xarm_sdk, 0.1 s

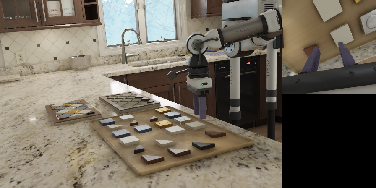R 598 172 65, 0 0 -100, -35 -94 0, 45. Base. Camera 1201 925 348, -45 -87 -21, -88 48 -9
arm.set_servo_cartesian([598.5, 171.6, 65.1, -179.9, 0.0, -20.6])
arm.set_gripper_position(346)
base.move(0.0, 0.0, 0.0)

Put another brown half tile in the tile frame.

arm.set_servo_cartesian([598.9, 179.2, 65.1, -179.9, 0.0, -5.6])
